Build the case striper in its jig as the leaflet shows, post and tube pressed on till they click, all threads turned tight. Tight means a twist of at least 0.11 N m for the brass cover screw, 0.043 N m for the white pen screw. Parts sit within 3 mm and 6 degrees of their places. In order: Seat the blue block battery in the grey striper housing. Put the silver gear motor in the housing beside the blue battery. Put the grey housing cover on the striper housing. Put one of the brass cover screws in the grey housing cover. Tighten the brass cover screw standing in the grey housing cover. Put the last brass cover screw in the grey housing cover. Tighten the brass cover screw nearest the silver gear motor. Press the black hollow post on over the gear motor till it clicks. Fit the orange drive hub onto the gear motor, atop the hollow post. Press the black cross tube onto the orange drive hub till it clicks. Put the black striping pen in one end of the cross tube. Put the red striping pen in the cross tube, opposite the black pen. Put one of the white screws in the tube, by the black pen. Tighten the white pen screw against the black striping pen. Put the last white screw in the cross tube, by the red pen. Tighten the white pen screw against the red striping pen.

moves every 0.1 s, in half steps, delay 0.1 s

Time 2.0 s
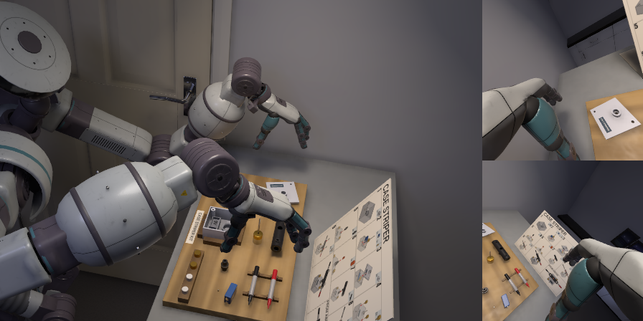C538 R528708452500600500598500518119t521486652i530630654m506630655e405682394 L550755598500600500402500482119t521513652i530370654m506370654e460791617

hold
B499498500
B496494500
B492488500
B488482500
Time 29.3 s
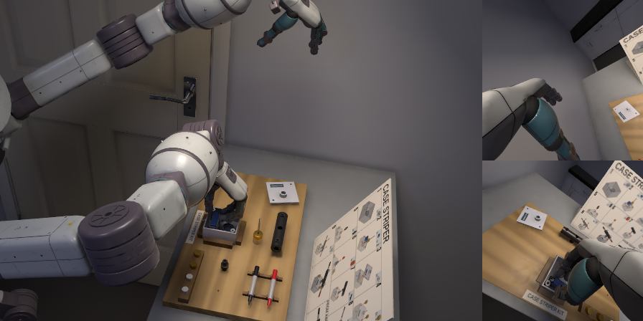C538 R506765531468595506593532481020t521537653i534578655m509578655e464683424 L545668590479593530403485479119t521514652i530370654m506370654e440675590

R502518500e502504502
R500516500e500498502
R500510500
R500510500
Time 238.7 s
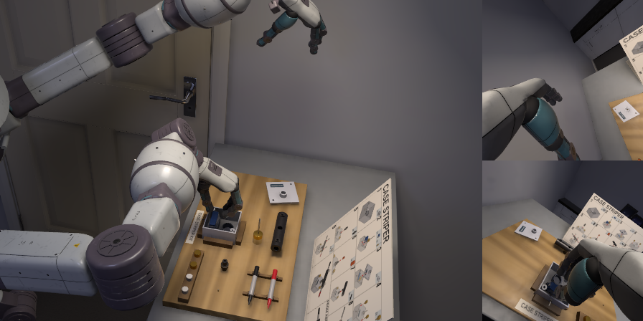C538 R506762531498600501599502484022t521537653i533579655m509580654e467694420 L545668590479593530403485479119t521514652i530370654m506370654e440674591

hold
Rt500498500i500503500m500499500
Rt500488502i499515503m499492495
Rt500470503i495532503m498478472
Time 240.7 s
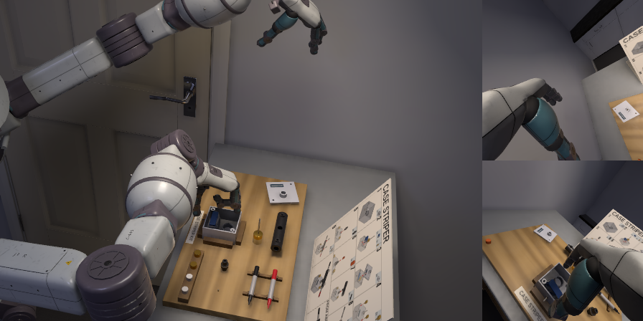C538 R506763529500600501598500522057t522505653i522611656m508554593e464697408 L545668590479593530403485479119t521514652i530370654m506370654e440674591

R499504492506432499500t500504500i500493499e478532441
R499504492506432499500t500503500i500491500e479528447
R499504492507434497500t500503500i500497500e483528458
R499502494505436497500t500499500
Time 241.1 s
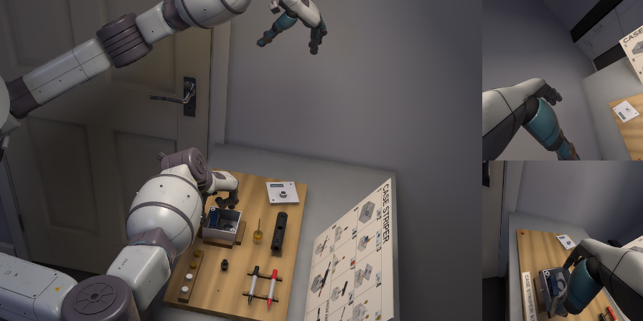C538 R505763528500600504576498565047t522512653i522605655m508554593e460703397 L545668590479593530403485479119t521514652i530370654m506370654e440675591

R501502494505438497500t500503500i500496500m500500499
R499506496504444499500t500501500i500499500m500501500
R501508496504452499500t500502500i500499500
R501514496502462498500t500507500i500494500m500500498
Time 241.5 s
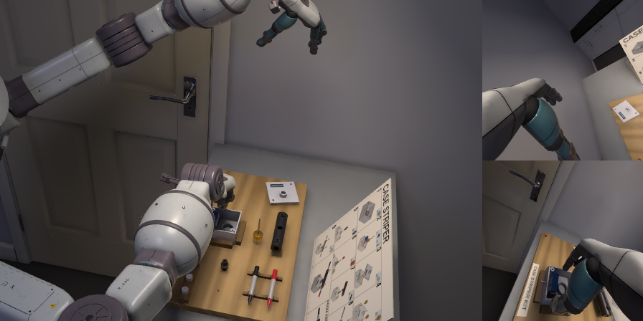C538 R505764527501600506542494591044t522514653i522602655m508554593e459710392 L545668590479593530403485479119t521514652i530370654m506370654e440674591

R500520498502472498500t499500500i500499500m500499500
R498518500500482500500e504516503
R500508500t500497500m500500501e503502505
R500502500
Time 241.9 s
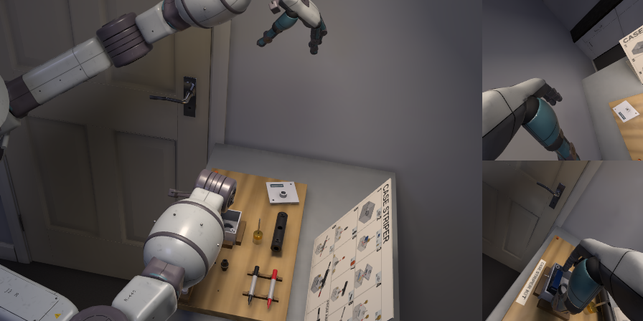C538 R505767527501600508522492597041t521516653i522600655m508554593e459716392 L545668590479593530403485479119t521514652i530370654m506370654e440674591

hold
hold
hold
R500502498
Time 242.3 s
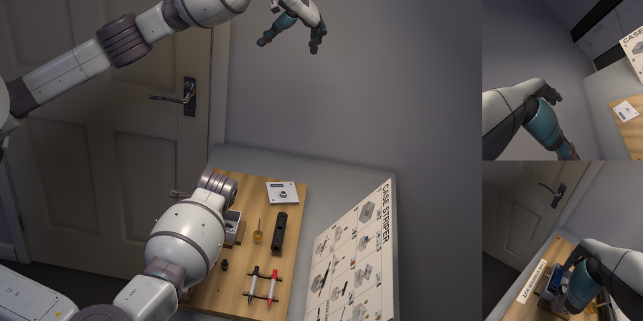C538 R505767527500600507521493598043t521515653i522601655m508554593e460716393 L545668590479593530403485479119t521514652i530370654m506370654e440674591

R500506498
R501508496
R500506498498500498500
R500504498496500499500
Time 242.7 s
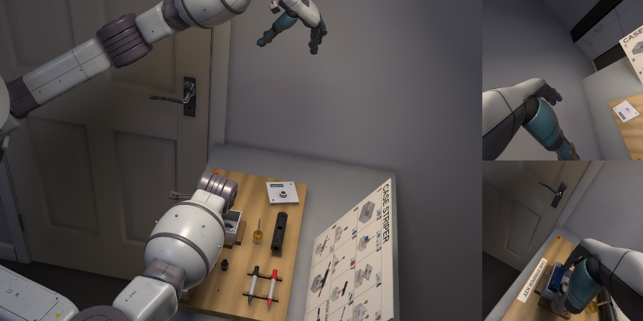C538 R505768526500600507521493598043t521515653i522601655m508554593e459716392 L545668590479593530403485479119t521514652i530370654m506370654e440675591

R498504500
R500506498498500502500
R500506498498500500500
R500504498498500500500i500499500
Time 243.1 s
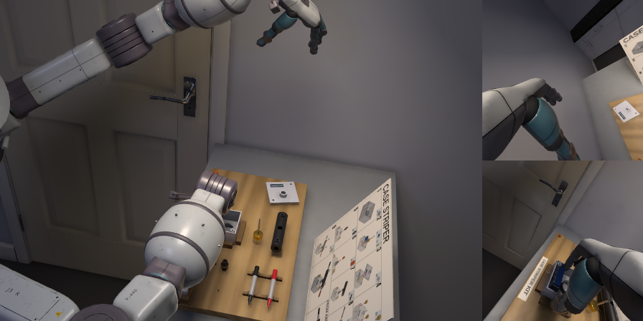C538 R505769526500600505521495598043t521515653i522602655m508554593e460716393 L545668590479593530403485479119t521514652i530370654m506370654e440675591

hold
hold
R498500500502502500500
R496498499504504499500
R496498499504506499500i500498500
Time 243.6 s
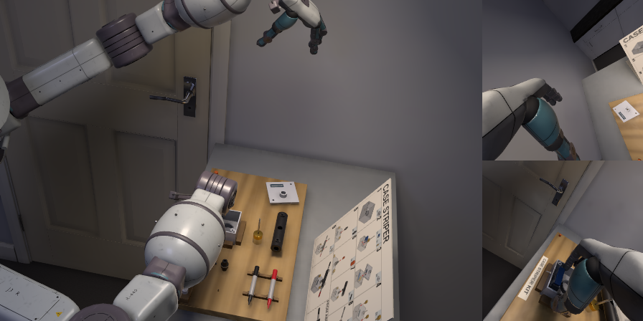C538 R505770526501600505521495598043t522514653i521603655m508554593e460716393 L545668590479593530403485479119t521514652i530370654m506370654e440675591

R496498499504504499500
R498498500504502499500i500498499
Ri500498499
Ri500498500
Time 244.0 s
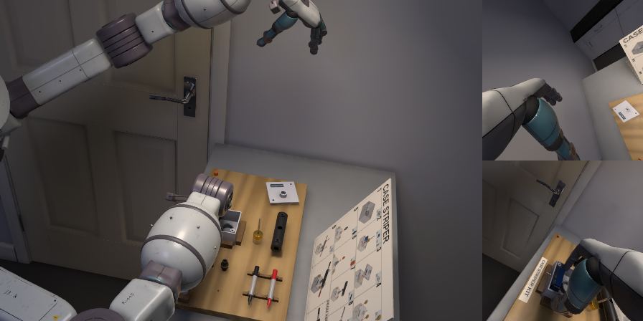C538 R505769526502600508524491597043t522514653i521602654m508554593e458716391 L545668590479593530403485479119t521514652i530370654m506370654e440675591

hold
Rt500502500
Rt500505500
R500500502502502500500i501500500
Rt500504500
R500500502502502500500t500499500i500499500
